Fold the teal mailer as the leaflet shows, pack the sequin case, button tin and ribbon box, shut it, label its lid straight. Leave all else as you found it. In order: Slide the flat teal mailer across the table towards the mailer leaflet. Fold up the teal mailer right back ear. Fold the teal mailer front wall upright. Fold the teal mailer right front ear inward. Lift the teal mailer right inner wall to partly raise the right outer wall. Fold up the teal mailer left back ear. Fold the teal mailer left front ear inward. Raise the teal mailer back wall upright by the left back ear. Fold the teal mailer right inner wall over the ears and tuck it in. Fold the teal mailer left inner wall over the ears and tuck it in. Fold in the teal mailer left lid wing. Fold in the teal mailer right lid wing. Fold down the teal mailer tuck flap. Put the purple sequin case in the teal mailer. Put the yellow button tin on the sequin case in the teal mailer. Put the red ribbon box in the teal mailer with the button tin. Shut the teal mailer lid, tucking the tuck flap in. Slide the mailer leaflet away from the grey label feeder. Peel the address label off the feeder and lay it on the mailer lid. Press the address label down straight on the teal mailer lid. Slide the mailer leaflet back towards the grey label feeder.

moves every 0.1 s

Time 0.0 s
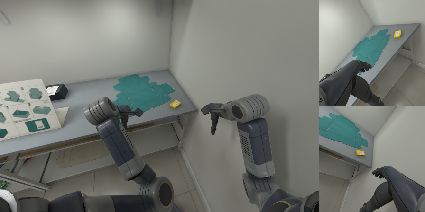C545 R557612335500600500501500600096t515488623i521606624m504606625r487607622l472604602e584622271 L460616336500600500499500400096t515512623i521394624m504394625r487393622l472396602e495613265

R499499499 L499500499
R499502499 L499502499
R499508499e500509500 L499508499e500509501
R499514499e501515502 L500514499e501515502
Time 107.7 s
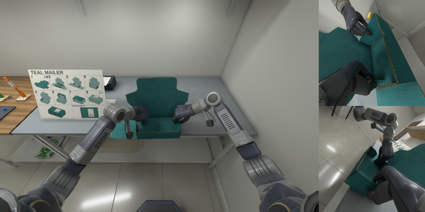C545 R524636352487598514401487501004t516532624i516558624m507545563r490543556l478542551e587612282 L472638359482590541409501459000t515462624i517450625m506455563r490457556l478459551e413621273

R496503500500500483500t501504499i500497499l501500500e502483517 L499503500
R497503500500500484500t501503499i500498499m500500501r500499501l501500501
R497504499500500484500i500499500m500500502r500499502l501499501
R497505499500500484500m500500503l501499502
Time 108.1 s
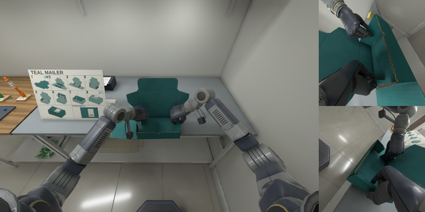C545 R524637352508599514400508501005t516531624i516558624m507545563r490543557l478542551e587606289 L472639359482590541409500459000t515461624i517450625m506455563r490457556l478459551e413621274

R498503499500500489500i500499500r500500502 Li506529484
Rm500500502
Rt500503499r500499501l500500501
Ri500499500m500500501
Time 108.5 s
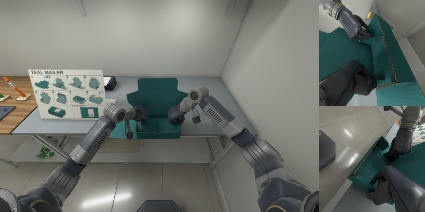C545 R523638352521597514402521501006t516530624i516559625m507544567r490541559l479541554e586603292 L472639359482590541409500459000t515461624i517450625m506455563r490457556l478459551e413621274

Rt500505499i500498499m500499502r500499501l500499501
Rt502514496i502489496
Rt503525491i504479490m499500500
R500501499499500502500t503530487i505473487m500501498r499501498l500501499
R501499499500500504500m500500497l500501498
R501498499500500508500m500500497r500501497
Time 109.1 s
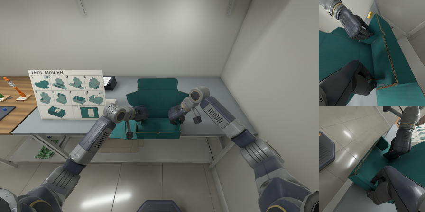C545 R524638352519597514402519501000t517534623i517553623m506545566r490542559l478541554e586604291 L472639359482590541409500459000t515461624i517450625m506455563r490457556l478459551e413621274

R502496499500500513500t503528488i504480490m500500498r500501498l500501498
R503495499500500517500m500500498r500501498
R503494500500500519500
R503495500500500519500
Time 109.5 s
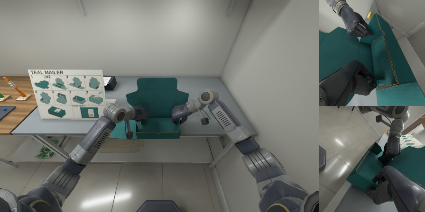C545 R524637352496599514400496501000t516535623i517553623m506546563r490543556l478542551e588610285 L472638359482590541409500459000t515461624i517450625m506455563r490457556l478459551e413621273

R504495500500500519500
R504495499500500518500
R504496499501501517500e499510487
R503497499500501512500
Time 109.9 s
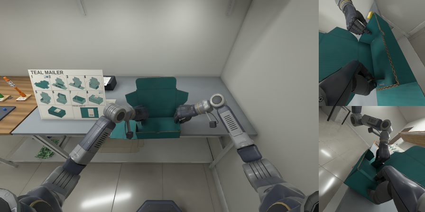C546 R524635352471594515405470501000t516535623i516554624m506546563r490543556l478542551e587616278 L472638359482590541409501459000t515462624i517450625m506455563r490457556l478459551e413621273

R501498499500500505500t504526488i505478487
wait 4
R499499499
R498499499
hold
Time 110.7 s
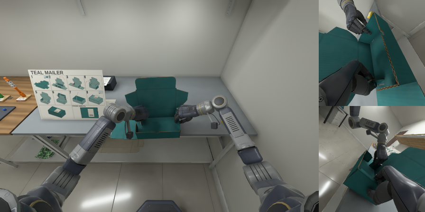C545 R524635352467593515406467501000t516536623i516554624m506546563r490543556l478542551e587616277 L472638359482590541409501459000t515462624i517450625m506455563r490457556l478459551e413621273

hold
R498501499499500493500
R496503499499500485500t504522491i504480490
R495505499500500483500t504520492i504482491
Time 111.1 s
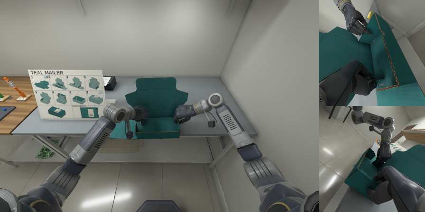C545 R524636352481597514402480501000t516536623i516554624m507545561r490543556l478542551e587614280 L472639359482590541409500459000t515462624i517450625m506455563r490457556l478459551e413621273

R496506499500500485500t503518493i503484492
R498506499500500491500t503517494i503485493
R499507500i503486494
R499509499t502516494i502487494
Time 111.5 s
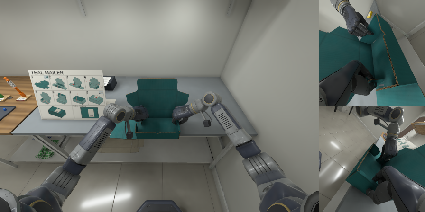C545 R524638352491599515400491501000t517535623i517554624m507545561r490543556l478542551e588612283 L472639359482590541409500459000t515461624i517450625m506455563r490457556l478459551e413621274

R499512499t502515494
R500514499t502515495i502488495
R500517499t500515495i502488495
R500519499
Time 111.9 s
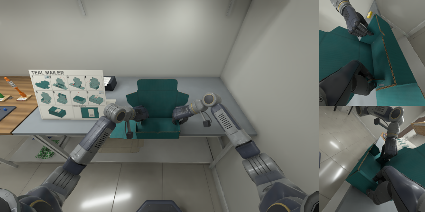C545 R524638353491598516400491501000t516535623i517554623m506546560r490543556l478542551e587612283 L472639360482590541409500459000t515461624i517450625m506455563r490457556l478459551e413621274

R500521499
hold
R500520499
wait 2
R500513499t500508498i501494498m500500502 Lt506482493i503515493
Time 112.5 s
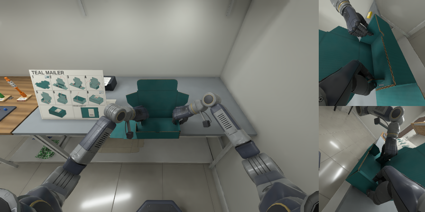C545 R524639353491598516400491501000t516534623i517553623m506546560r490543556l478542551e587612284 L472639360482590541409500459000t515461624i517450625m506455563r490457556l478459551e413621275

R500506499t500501500i500500501m500500501 Lt500501500i500501500
R500500499t500498500i500501500 Lt500502500i500499500
R500495499t500497500i500502500e503496502 Lt500503500i500498500
R500490499500500500500t500497500i499503499 Lt501503499i500496500
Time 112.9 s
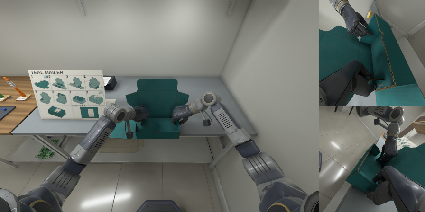C546 R524637352492599514400492501004t516532623i517555624m506546561r490543556l478542551e588611283 L472639359482590540409500459000t515466625i517450625m506455563r490457556l478459551e413621273

R500485498t500492500i499511500m500499502r500499502l500499501 L499498498499500500500t501506500i499487501m500501503r500501502l500501501
R500474496499501496500t500484501i499521502m500499504r500498504l500500503 L495489496496503499500t501515499i498477500m500501507r500503503l501503503e491490509
R497465495498503493500t500477501i499527502m500499506r500499503l500499503 L492478494493506498500t500521500i498474499m500502507r500502506l501502505
R484472497498502494500t500473501i500529501m500499509r500499506l501497504 L489474494492507499500t500524500i499474499m500500506r500501504l500501503
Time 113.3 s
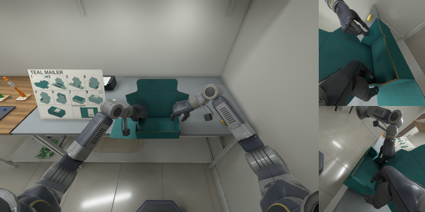C546 R523627351497599513400497503029t516516624i515576626m506544565r490541559l478541554e589606288 L470634358485592535407499463021t515479624i515430625m506457569r490460560l479461554e410617277

R469484499497500497500t500474500i500528499m500498508l501498505 L490474494491507499500t500525500i500475500m500500505r500500503l500500502
R460494502497500499500t500482499i500520498m500500506r500499505l500500503 L490475493490507498500t500525499i500476500r500500502l500500502
R458502504497500500500t500489498m500500503r500500502l500501503e477490520 L488477491491506497500i500483499r500500502
R467516503498499500500i500503499r500500502l501500502 L478489483495501495500i500490498m500500501r500500502l501500502
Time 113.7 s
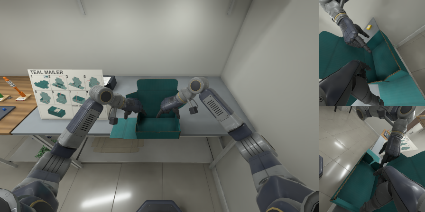C546 R508623351500600508400500503069t515490624i515605624m506543573r490540565l478540558e581601297 L466624354491597524404497473067t515510624i515399625m506457573r490460563l478461557e406609282

R480528501m500500501l501500501 L466502474498495492500r500500502l501500502
R491537500500500500500 L460508468499493490500t500501500i500497499r500500502
R497538500 L460508468499493490500
R500533500 L460509469498493490500r500500501l500500501e504521454
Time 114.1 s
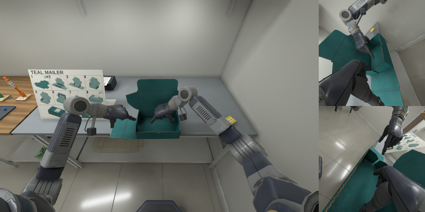C546 R502638352501600507400501502072t516488623i515606624m506543574r490540566l479540559e577606296 L450626342502598522407510465072t515512623i515395624m506457574r490460565l479461559e405620263

R501527500l500499500 L461509470498492490500e508518457
R501522500 L461511470499492490500
R500518499 L462513470500493490500
R501512499 L463519472501493490500
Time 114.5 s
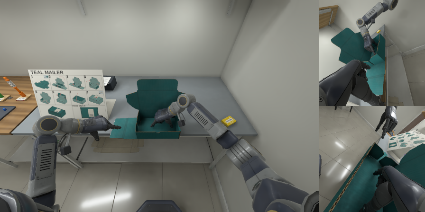C545 R502646353500600508400500503074t515486622i515605624m506543574r490540566l479539559e576609294 L433631329516596522414524455072t515512623i515395624m506457574r490460566l479461560e411628246

Rt500502501 L464526476502493490500
L468532480503494489500
Rt500503501 L473534483505494488500
Rt500503501i501500500 L482536490508495488500
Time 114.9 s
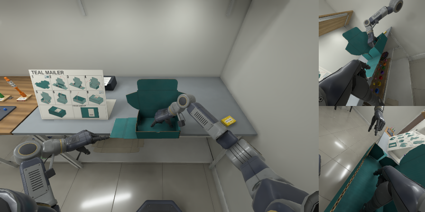C545 R502646354500600508400499503073t515486622i515605624m506543574r490540566l478539559e576609294 L419643320530590531425542449072t515512623i515395624m506457574r490460566l479461560e425633238

L491539497510497489500
Rt500504501 L497540503511497489500
Ri502500500 L502538507511498489500
L508527512508499492500
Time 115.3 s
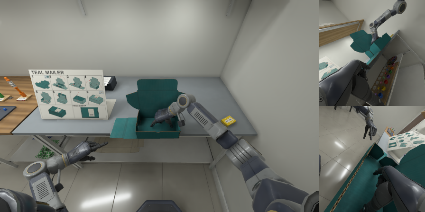C545 R502646354500600508400500503074t515486622i515606623m506543574r490540566l478539559e576609294 L418660321544577546437563455072t515512623i515395624m506457574r490460566l479461560e432635238

R501512499 L512514516504499496500
Rt500505502 L514505520
Ri501499501 L515500520
Rt500506502 L509499512
